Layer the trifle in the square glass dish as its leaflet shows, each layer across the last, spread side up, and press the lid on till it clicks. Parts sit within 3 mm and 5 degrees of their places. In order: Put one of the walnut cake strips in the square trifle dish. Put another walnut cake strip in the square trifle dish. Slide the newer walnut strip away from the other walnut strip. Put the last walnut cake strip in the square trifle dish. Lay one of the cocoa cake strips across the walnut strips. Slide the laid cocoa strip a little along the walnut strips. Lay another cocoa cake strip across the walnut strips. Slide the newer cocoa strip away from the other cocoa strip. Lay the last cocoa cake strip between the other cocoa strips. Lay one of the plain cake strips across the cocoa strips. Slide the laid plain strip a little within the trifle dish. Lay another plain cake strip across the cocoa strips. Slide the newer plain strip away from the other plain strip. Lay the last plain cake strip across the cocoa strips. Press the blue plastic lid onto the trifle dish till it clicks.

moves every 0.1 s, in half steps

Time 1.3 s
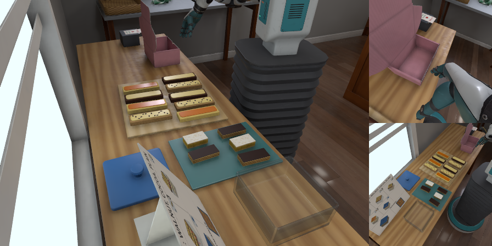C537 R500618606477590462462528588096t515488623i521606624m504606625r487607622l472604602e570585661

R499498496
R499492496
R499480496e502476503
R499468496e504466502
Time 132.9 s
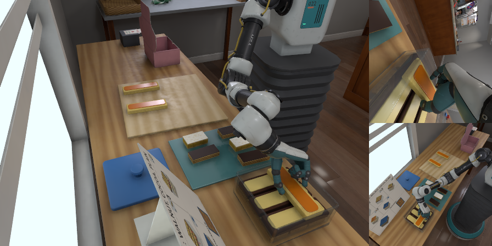C537 R572642369520582446594500534040t515509624i515584625m506544574r490540565l478540558e543615461

R498496501504500492500r500500501
R497494500507500482500
R497490500508500474500l501499501
R494488499510500470500
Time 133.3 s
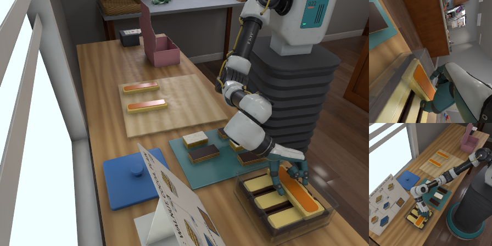C537 R571641369528581449593488534040t515509624i515584625m506544574r490540566l478540559e540612460

R494490499512500469500
R496490498510500473500
R500490500506500478500
R500492503505500486500
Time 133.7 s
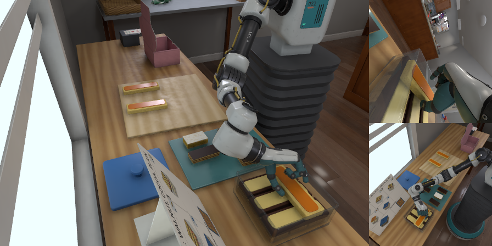C537 R571640368545577455589467532040t515509624i515584625m506544574r490540566l479539559e538609458

hold
hold
hold
R505498504t500512501i500487501
R511498505
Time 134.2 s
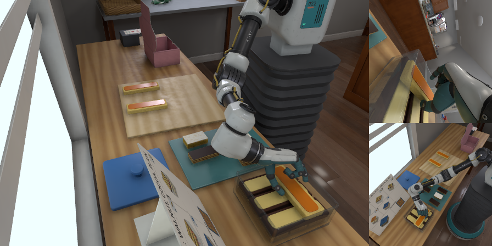C537 R571640368546577456588466532036t515512624i515581625m506544574r490540566l479539559e537608457

R512498506t500511500i500489500
R512496506t500501499i500499499m500500499
R510496507t500504499i500496499m500500497r500500497l500500498
R510496507497500500500
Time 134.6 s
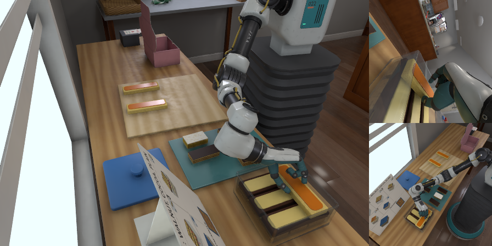C537 R573640369546577456588466532023t515520624i515571625m506544573r490540565l479539559e538609458

R509496506m500500497r500500497l500500497
R509496506t500503500i500498500m500500497r500501497
R508496504t500503500i500498500m500500497l500501498
Rt500503500i500498500
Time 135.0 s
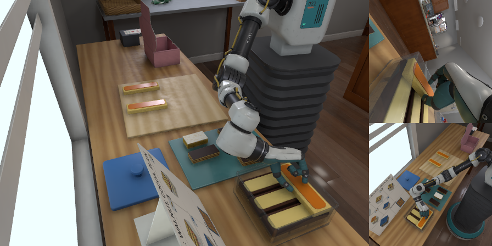C537 R574640370546577455588466532017t515524624i516567625m506544569r490541561l478540556e538610459

Rt500500501i500503500m500500505r500499505l500499504
Rr500499505
Rl501499503
hold
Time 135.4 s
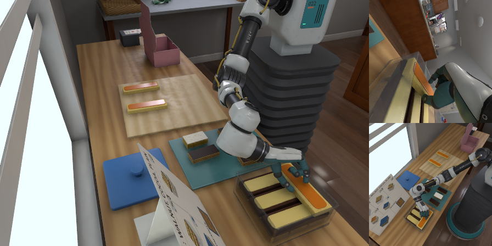C537 R574640370546577455588466532019t515524625i516570625m506544574r490540566l479539559e538610459

Rt500500499
R498488501t500488499i500512500
R490472497499500506500t500482500i500517501
R485456496495500514500
R486448498491500524500t500492500
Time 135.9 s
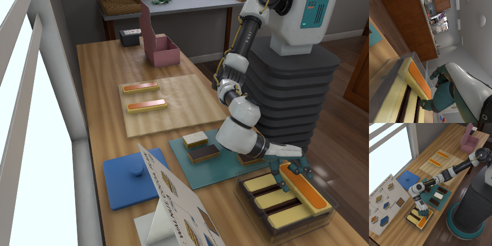C537 R572636369543578454590470533041t515508625i516586626m506544574r490540566l479539559e537609459

R494454499490504530500
R500462500491516529500
R506472498495526524500
R509482498497532517500
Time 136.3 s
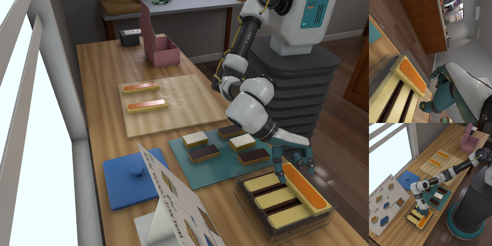C537 R571628368523581447596490525045t515506624i516587626m506544574r490540566l479539559e538611461

R512490499498536511500
R514496499499538508500
R514496499499538508500
R513496498500538507500
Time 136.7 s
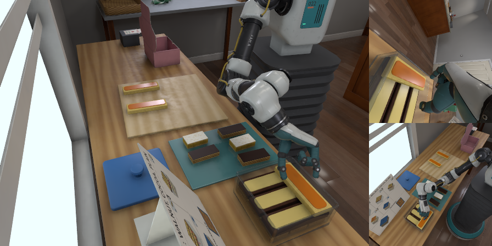C537 R572628367502582443600497499045t515506624i516587626m506544574r490540566l479539559e544617464

R512496499499532506500
R510496500501524504500
R506496501500514503500
hold
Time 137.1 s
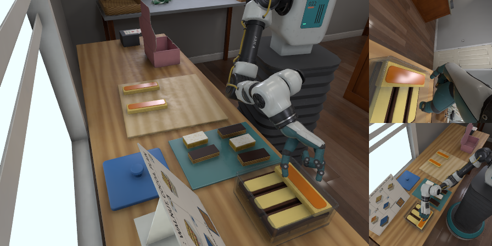C537 R573627366490582444598499481045t515506624i516587626m506544574r490540566l479539559e551621466

hold
hold
R504496502 B500500498
B500500492
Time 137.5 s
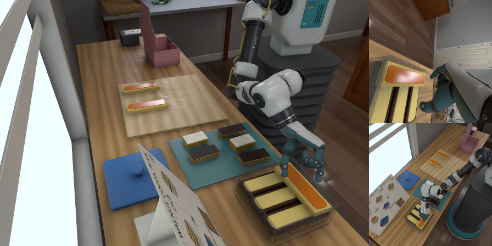C537 R573627366489582444598500481045t515506624i516587626m506544574r490540566l479539559e551621466

B500500483
B500500474
B500500465
B500501457
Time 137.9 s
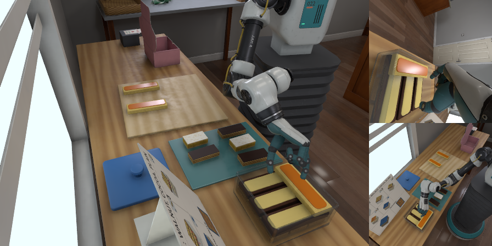C537 R562627370485582445596500474045t515506624i516587626m506544574r490540566l479539559e548621471

B500501448
B500500442
B500500436
B500501430
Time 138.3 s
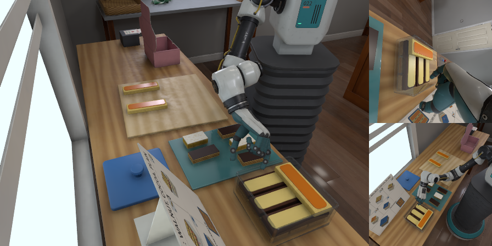C537 R537627381476582448591500458045t515506624i516587626m506544574r490540566l479539559e540621483

B500501425
B500501423
B500501420
B500501419
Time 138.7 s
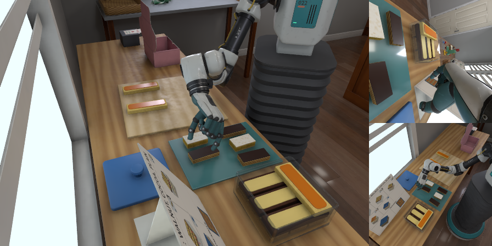C537 R508627402465582455578500438045t515506624i516587626m506544574r490540566l479539559e534621501

R501498502501502502500 B500500417
B500500419
R503496500 B500501420
R506496501500500500500 B500501422
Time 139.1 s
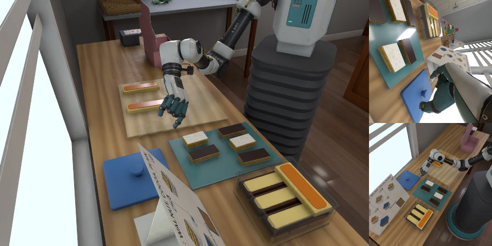C537 R482628432455582466560500420045t515506624i516587626m506544574r490540566l479539559e532621521

B500501425
R503496500 B500501432
B500500438
B500500442
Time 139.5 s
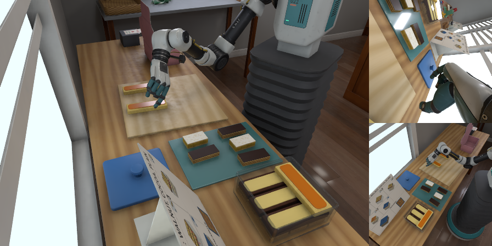C537 R467627462448582476543500410045t515506624i516587626m506544574r490540566l479539559e534621538

B500500449
B500501458
B500501466
B500500475
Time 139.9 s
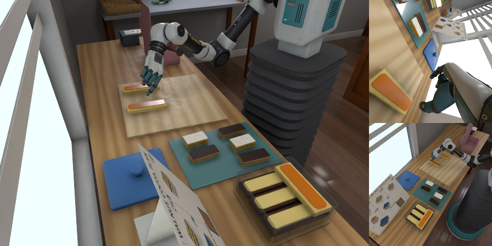C537 R460627482446582483530500405045t515506624i516587626m506544574r490540566l479539559e537621548

B500500484
B500500493
hold
hold
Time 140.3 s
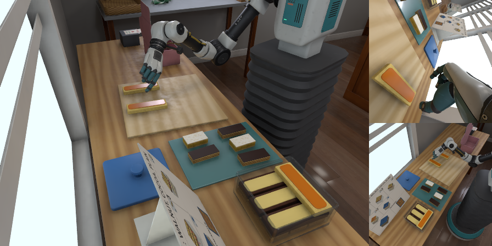C537 R459627486445582484527500404045t515506624i516587626m506544574r490540566l479539559e538621551

hold
R502518503
R502542506
R500570510500502500500
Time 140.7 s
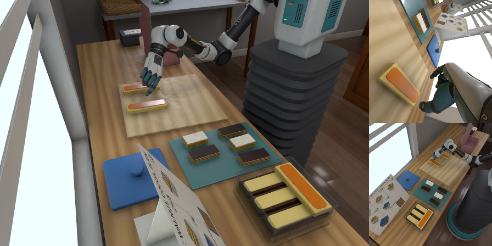C537 R459633487445582485527500404045t515506624i516587626m506544574r490540566l479539559e539622552

R499580508500502503500
R502574506
R504556502
R503528500
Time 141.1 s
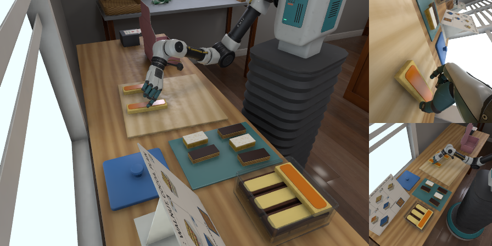C537 R459648488445582485526500404045t515506624i516587626m506544574r490540566l479539559e544625554

hold
hold
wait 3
R502494499
hold
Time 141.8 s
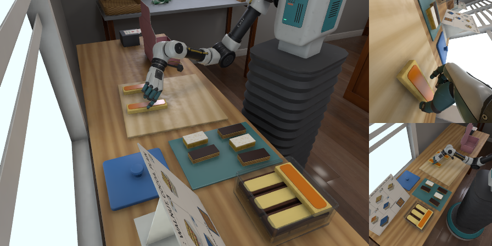C537 R459648488444582485526500404045t515506624i516587626m506544574r490540566l479539559e545625554

hold
hold
R503510500t500505500i500497500
R503522500500502500500
R503522500
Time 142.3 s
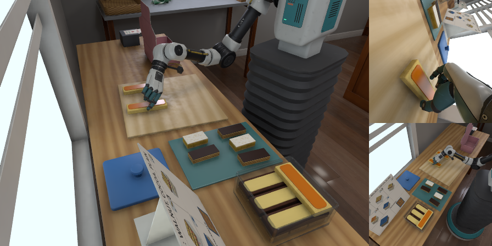C537 R459651488444582485526500403039t515510624i516585626m506544574r490540566l479539559e545625554

R503510500t500504500i500497500
R503502500i500497500
Rt500503500i500497500
Rt500503500i499496500
Rt500503500
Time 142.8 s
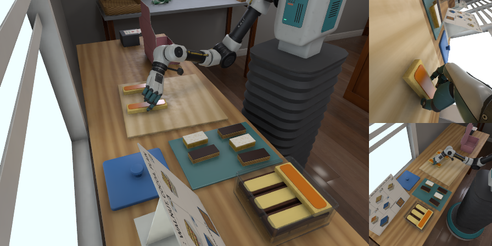C537 R459652489444582485526500403034t515514625i515581626m506544574r490540566l479539559e546626554

Rt500504500i500500499
Rt500503500i500497500
Rt500503500i500496500m500500497r500500498l500501498
Rt500503500i500494500r500500497l500500497
Rt501504499m500500497r500500497
Rt501505499i501494499m500500497r500500497l500500498
Rr500501498
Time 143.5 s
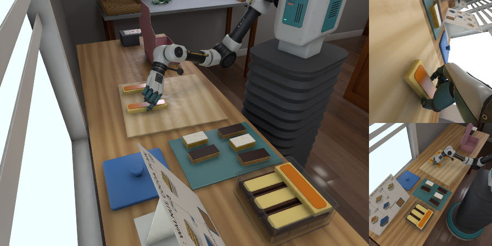C537 R459652489444582485526500403031t515515624i515579625m506544569r490540562l479539556e546626554

R502492499t500505500m500500498l500501499
R502472499i500496500r500501499l500501499
R502446499
R502414496500494500500
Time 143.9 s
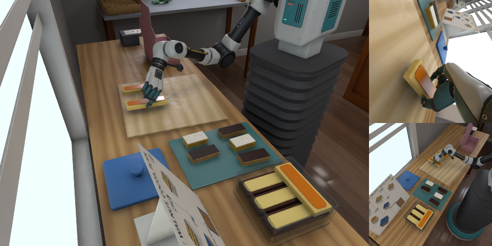C537 R458646489444582485526500403030t516516624i515578626m506544568r490541561l478540555e545625554

R500396493500486500500
R496404488500474500500
R493430483500464500500
R490458480499460498500t499505499i500494499
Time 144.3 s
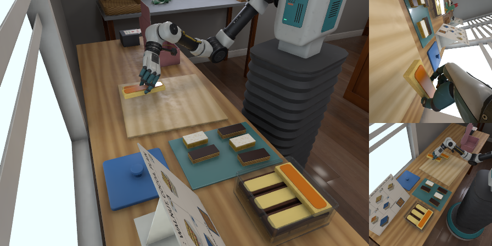C537 R457629485448582475544500410030t515516625i515578626m506544568r490541561l478540555e535618553

R487474479500458500500
R489486478500458500500
R490492480500460500500
R492496479500460500500
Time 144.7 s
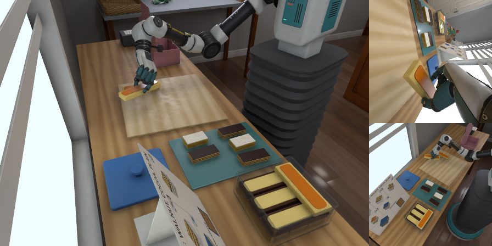C537 R455628481458582461568500427029t515517624i515577625m506544568r490541561l478540555e526610547

R490496480500460500500
R493496483500468500500
R496494488500478500500
hold
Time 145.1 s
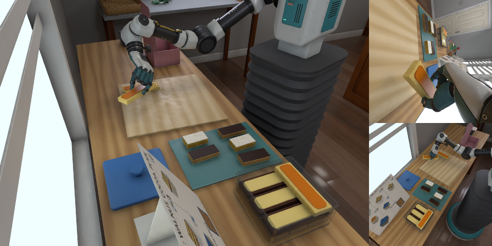C537 R453628477467582453582500442029t515517624i515577625m506544568r490541561l478540555e520601540

hold
hold
R503496500500500500500
hold
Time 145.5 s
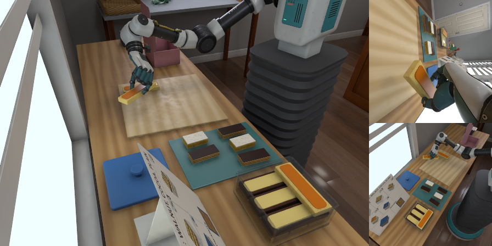C537 R453627477467582453582500443029t515517624i515577625m506544568r490541561l478540555e520600539

hold
B500500502
B500500509
B500500519
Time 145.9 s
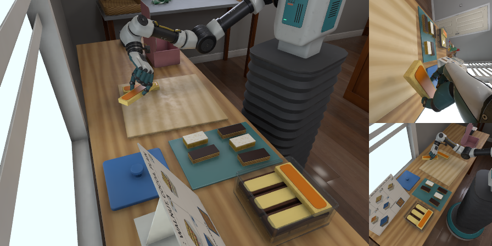C537 R454627474468582452583500444029t515517624i515577625m506544568r490541561l478540555e519600538

B500500529
B500500538
B500499547
B500499556
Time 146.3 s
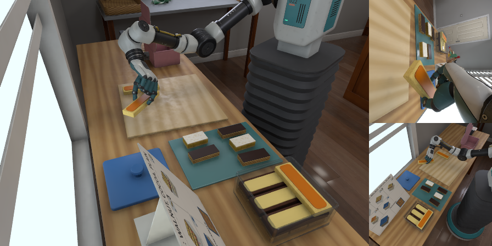C537 R461627455474582449589500455029t515517624i515577625m506544568r490541561l478540555e518600527

B499500564
B499500569
B500499574
B500499578
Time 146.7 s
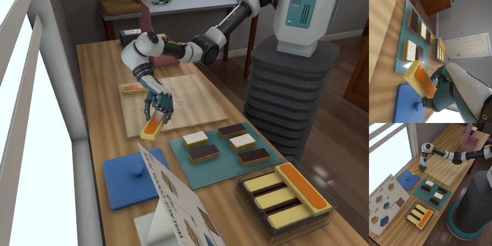C537 R475627428484582445596500472029t515517624i515577625m506544568r490541561l478540555e518600508

B500500581
B500500582
B500499581
B499499579
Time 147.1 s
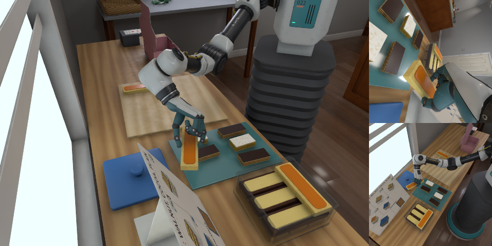C537 R505627393499582442600500499028t515517624i515577625m506544568r490541561l478540555e524600485

B499500576
B500500572
B500499566
B500499560
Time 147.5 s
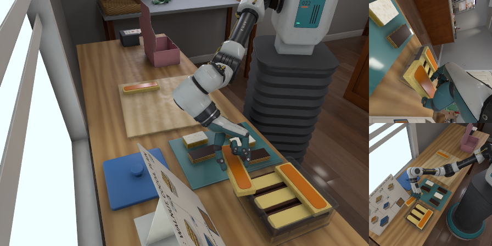C537 R534628373512582444598500520028t515517624i515577625m506544568r490541561l478540555e534600466

B500500551
B500500544
B500500535
B500500526
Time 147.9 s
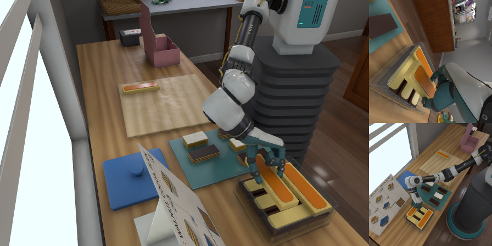C537 R553627365518582445595500532028t515517624i515577625m506544568r490541561l478540555e542600456

B500500514
hold
hold
R503516500 B500500500
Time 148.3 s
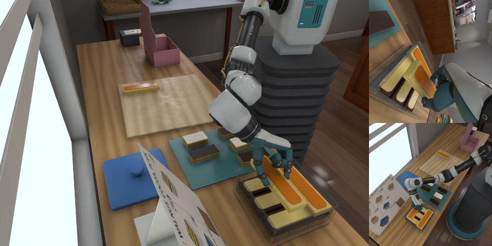C537 R555628364519582446594500533028t515517624i515577625m506544568r490541561l478540555e544600454

R504536499
R506554498
R503558500498500501500
R501548502
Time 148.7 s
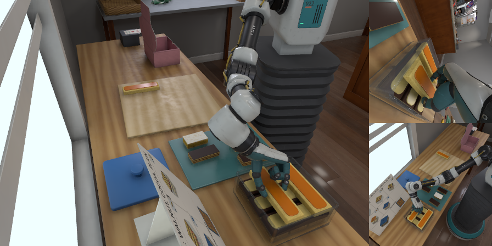C537 R556639363519582446594500533028t515517624i515577625m506544568r490541561l478540555e546601454

R501532504
R502512503
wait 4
R504496502
hold
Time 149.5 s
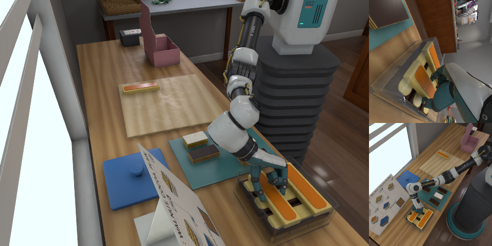C537 R556643363519582445594500533028t514517624i515576625m506544568r490541561l478540555e546602454

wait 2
Rt500502500i501498500
Rt499500500i500499500
Rt500498500i500502500
Rt500496500i500504500
Rt500494500i500507500m500500502r500500501l500500501
Ri500505500m500500504r500500502l500499502
Rt501497500m500500504r500499504l501499503
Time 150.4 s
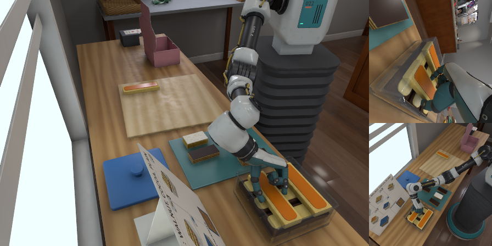C537 R556643363519582445594500533038t514511624i515583625m506544570r490541562l478540556e546602454

Rm500500503l501499503
Rm500500502l500500502
Rm500500502r500500502l500500502
R504496502500500503500l500500501
R504494502497500510500
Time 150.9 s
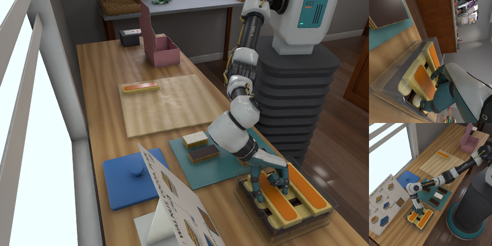C537 R556642363519582445594501533039t515510624i515583625m506544574r490540566l479539559e546602454

R505492504493500518500
R509490506492500526500
R509490506490498530500
R509488506489498533500
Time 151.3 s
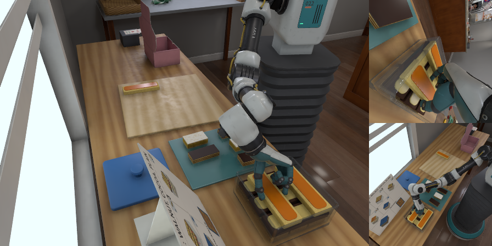C537 R557641363506580441593517533039t515510624i515583625m506544574r490540566l479539559e550607457

R506490505490500530500
R507490502491500522500
R504494502495500514500
hold
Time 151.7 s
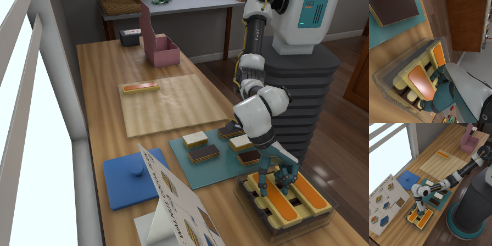C537 R557640363494577436588534532039t515510624i515584625m506544574r490540566l479539559e556610458

hold
R502496503
hold
Rt500506500i500493500
R498496501t500512500i500487500
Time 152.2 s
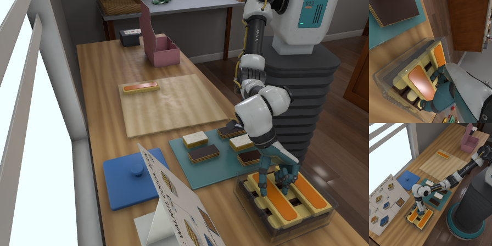C537 R557640363493577436588534532037t515511624i515582625m506544574r490540566l479539559e556610458

R494496499t500512500i500488500
R492496499t500499500i501500500
R492496499t500502500i501496500m500500498r500500498l500500498
R493496498t500502500m500500497r500500497
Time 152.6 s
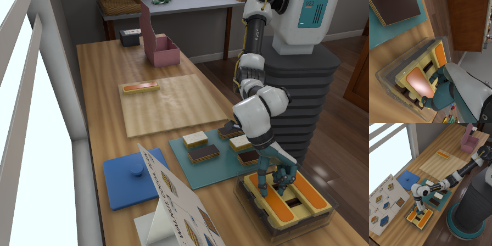C537 R556640363493577436588534532026t515518624i515575625m506544574r490540566l479539559e555609458

R494496499m500500497l501500497
R494496499t500504499i500496499m500500497r500500497
R493496500t500504499i500496499m500500497l500501498
R496496501499500498500r499501498
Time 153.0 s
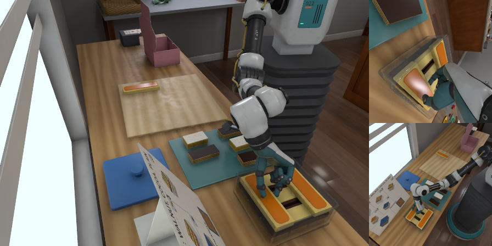C537 R554640362493577436588534532018t516524624i516568625m507544570r491540562l479539556e554608457

Rt500502500m500500498l500501499
Ri500498500
Rr500501499
Rt500501500i500498500
Rt499498501i499504501m500500503r500500502l500499502
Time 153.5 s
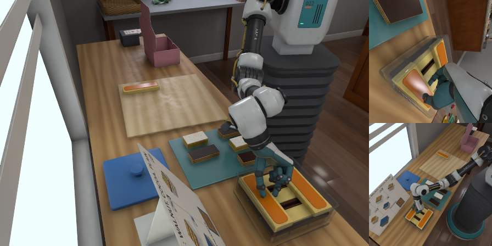C537 R553640362494577436589534532015t516526624i516566625m507544568r490541560l479540555e553609457

hold
hold
R511480505t500488500i500512500m500500502r500500502l500500502
R518464507501500494500t500482500i500517500m500500502r500500502
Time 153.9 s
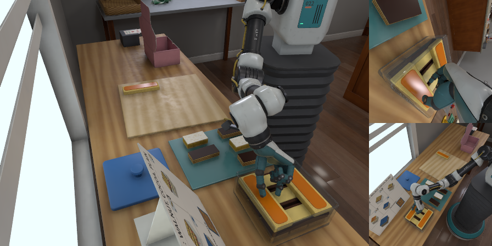C537 R554638362494577436589533532027t515518625i515577626m507544571r490541564l478540558e554609457

R519452509505500484500t500485500m500500503r500500502
R513450508510500473500r500500502l501500501
R508454504510508470500
R505464504510518473500r500499501
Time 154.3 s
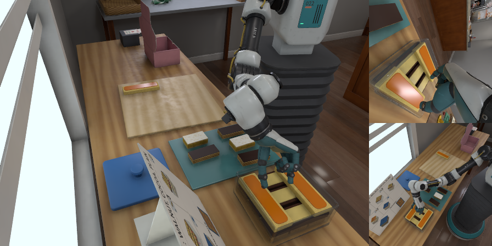C537 R557630363506580441594516530044t515506625i515587626m507544574r490541566l479540559e550605456

R502476503506526478500
R501484502504530482500
R498492501502532486500
R498494501500532490500
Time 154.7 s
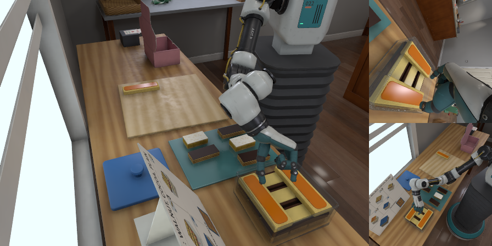C537 R557627364503582443600503509045t515506625i515587626m507544574r490540566l479540559e546608459

R498496501500526493500
R500496500499518496500
hold
hold
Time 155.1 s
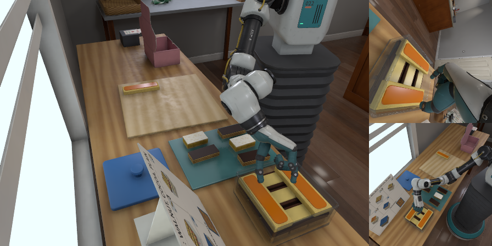C537 R556627363499582442600500498045t515506625i515587626m507544574r490540566l479540559e546611462

R501498502500500500500
hold
hold
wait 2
B500500496
